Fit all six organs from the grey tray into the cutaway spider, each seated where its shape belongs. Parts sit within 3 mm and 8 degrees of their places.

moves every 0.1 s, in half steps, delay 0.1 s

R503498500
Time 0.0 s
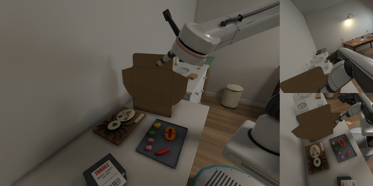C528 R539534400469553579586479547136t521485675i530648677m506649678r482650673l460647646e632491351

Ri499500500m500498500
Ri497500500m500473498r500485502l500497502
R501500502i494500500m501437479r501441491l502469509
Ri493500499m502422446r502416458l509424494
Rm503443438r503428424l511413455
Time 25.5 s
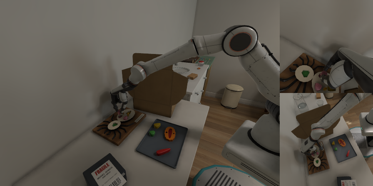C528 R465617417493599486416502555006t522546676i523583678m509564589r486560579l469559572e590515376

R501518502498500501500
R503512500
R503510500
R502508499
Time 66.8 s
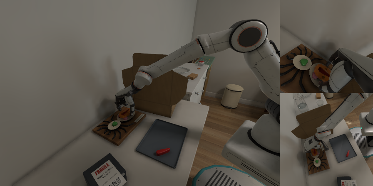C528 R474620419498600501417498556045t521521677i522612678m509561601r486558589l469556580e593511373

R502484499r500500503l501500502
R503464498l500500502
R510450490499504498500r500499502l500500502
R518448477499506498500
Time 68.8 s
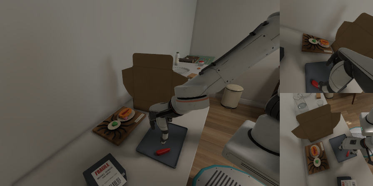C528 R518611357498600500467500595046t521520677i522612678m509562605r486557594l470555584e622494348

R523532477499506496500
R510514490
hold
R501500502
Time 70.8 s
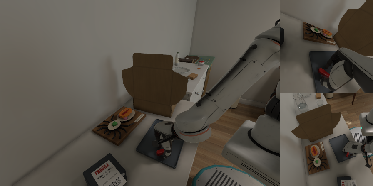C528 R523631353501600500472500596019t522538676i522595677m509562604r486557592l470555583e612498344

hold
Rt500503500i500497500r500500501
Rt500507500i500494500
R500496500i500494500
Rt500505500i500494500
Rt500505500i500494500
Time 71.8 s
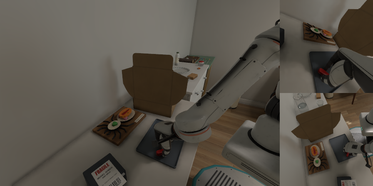C528 R522630353501600500472500596005t521547677i522585679m509562605r486557594l470555585e612498344

Rt500504498i500495498r500500499l501500499
Rt500508497i501491496m500500497r500501497l501501497
Rt501513495i502487495m500499495r500500496l501500496
Ri502488496r500500496l501501496
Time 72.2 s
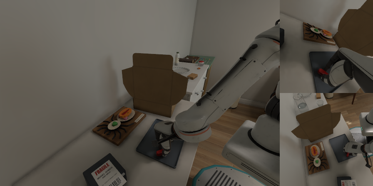C528 R523630353501600500472500596003t521548677i522582678m509562605r486557593l470556584e612498344

Rt502514496m500500495r500500496l501501496
Rm500500495r500500496l501501496
Rr500501496
Rm500500496r500501496l500500497
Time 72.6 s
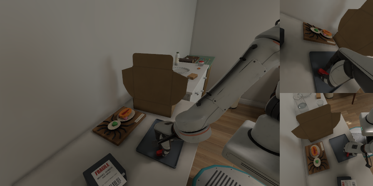C528 R523630353501600500472500596002t521548676i523582678m509562598r486557587l470557579e612498344

Rm500500496r500501496l500500497
hold
Rm500500496r499501497l500501497
R501498502
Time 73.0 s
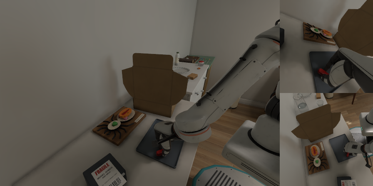C528 R523630353501600500472500596002t521548676i523582678m509562594r486558583l470557575e612498344

Rm500501497r499502498
Rm500502498r500502498l500501499
hold
hold
R501478502m500500499r499502499
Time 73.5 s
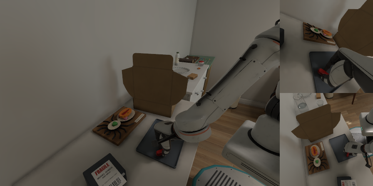C528 R522630353501600500472500596003t521548676i523582678m509564590r486560580l469559573e612498344

R500458503498498501500
R496446508
R490444514500496500500
R478438525500492500500
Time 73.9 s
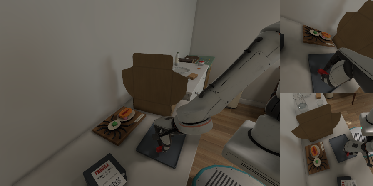C528 R522623354500600499471501596003t521548676i523582678m510564589r485561579l469559572e616496346

R469430539500488503500
R460432550500486503500
R454434560500482500500
R449446566502480499500
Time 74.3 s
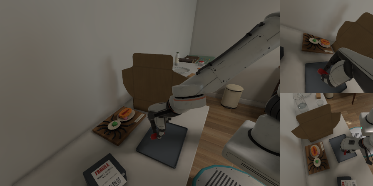C528 R515609361499600499463501593003t521548676i523582678m510564589r485561579l469559572e622494349

R446458573500478500500
R442474578500476500500
R442486580500476500500
R440498582500476500500
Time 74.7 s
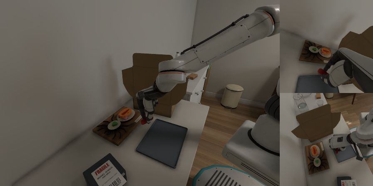C528 R503600377502600498448503585003t521548676i523582678m510564589r485561579l469559572e619495354

R442506580501476502500
R443512582500476503500
R445514581501478504500
R446520580501478504500
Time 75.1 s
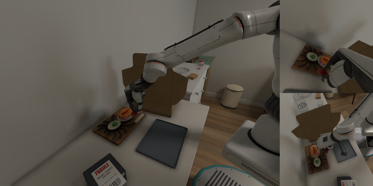C528 R490601395504600498433504574003t521548676i523582678m510564589r485561579l469559572e610499360

R448524579501478504500
R453530575502480506500
R459534566502482506500
R470536548502488506500
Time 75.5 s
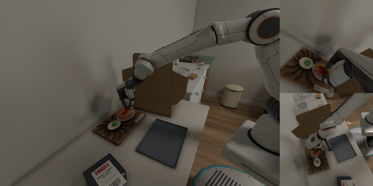C528 R478606412504600498422504562003t521548676i523582678m510564589r485561579l469559572e599506368

R484534529501494504500
R495520511502496503500
R501508502
hold
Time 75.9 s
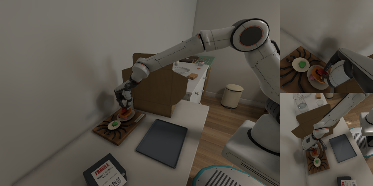C528 R474613419502600500417502556003t521548676i523582678m510564589r485561579l469559572e594510373

hold
R502498499
R502498499
R500506497498502501500
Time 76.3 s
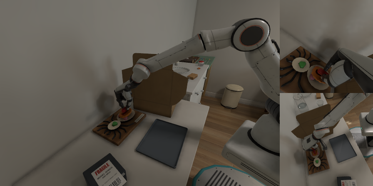C528 R474613419502600500417502556003t521548676i523582678m510564589r485561579l469559572e594510373

R499514496
R500514497
R502508499
R503506500
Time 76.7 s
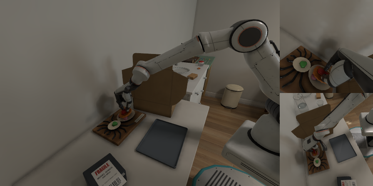C528 R473616419502600499418502557003t521548676i523582678m510564589r485561579l469559572e593511373

R503504500
R503502500
hold
Rt503513496
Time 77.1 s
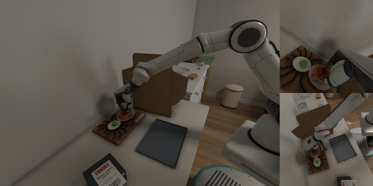C528 R473617419501600499418502557003t521548676i523582678m510564589r485561579l469559572e593512373

hold
hold
hold
hold
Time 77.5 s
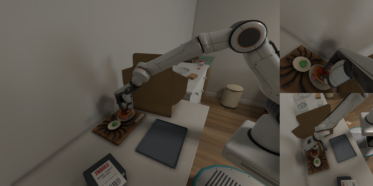C528 R473617419501600499418502557003t522549676i523582678m510564589r485561579l469559572e593512373

R502496499
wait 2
R504496499
hold
Rt501507498i501494498
Rt501500500i500499500
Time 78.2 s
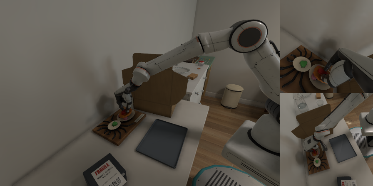C528 R473617419501600499418502557003t522549676i523582678m510564589r485561579l469559572e593511373

Rt500499500i500501500
Rt500498500i500502500
Rt500498500i500502500
Rt500498500i499503500
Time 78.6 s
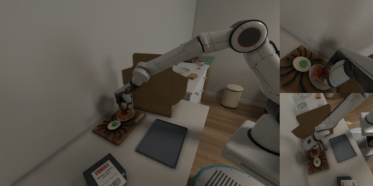C528 R473617419501600499418502557007t522546677i523584678m510564589r485561579l469559572e593511373

Rt500492500i499509500m500499506r500498505l501498503
Rt500488500i499514500l501496505
Rt499490500m499498511r500497510l500499506
Rm499500506r500499506l500499504
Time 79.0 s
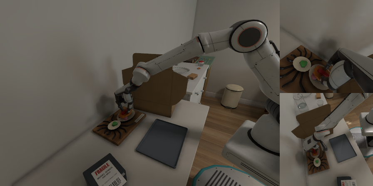C528 R473617419501600499418502557021t522537677i522595678m510563595r485559584l469556576e593511373

Rm499501506r500500505l501500502
Rm500500503r500500503l501500502
Rm500500503r500500503l501500502
Rm500500503r500500503l501500502
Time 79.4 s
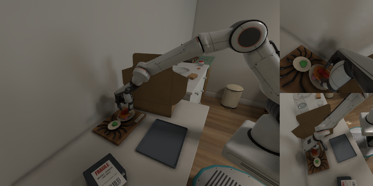C528 R473617419501600499418502557026t521534677i522600678m509562602r486558590l469556580e593511373

Rm500500503r500499502l500500502
R502496499m500500503r500499502l500500502
R503484500l500500502
R504464499l501500502
R509446496
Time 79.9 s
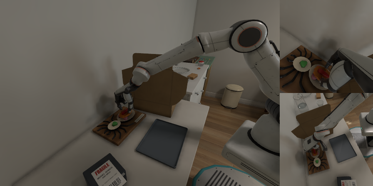C528 R473616419502600499418502557026t521534677i522600678m509562605r486557594l469556583e593511373

R517442493l501499501
R531440485
R548434478
R551436476
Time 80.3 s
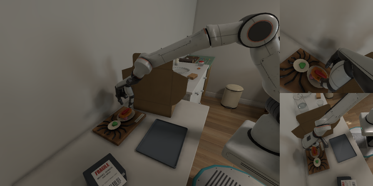C528 R477604417501600499418501557026t521534677i522600678m509562605r486557594l470555584e599506371

R544448479
R530470486
R515486494
hold
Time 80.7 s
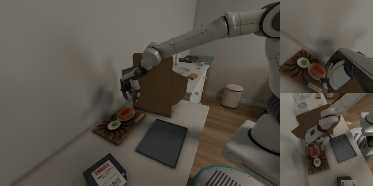C528 R485593413500600500418501557026t521534677i522600678m509562605r486557594l470555584e610499367

hold
hold
hold
hold
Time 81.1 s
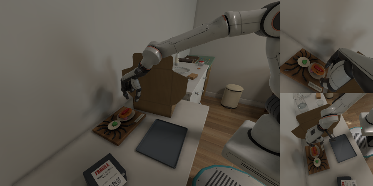C528 R486593413501600499418502557026t521534677i522600678m509562605r486557594l470555584e610499367

hold
hold
hold
hold
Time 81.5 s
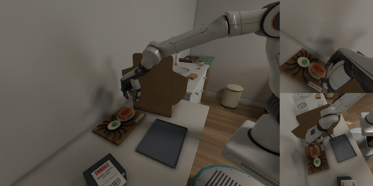C528 R486593413501600499418502557026t521534677i522600678m509562605r486557594l470555584e610499367

hold
hold
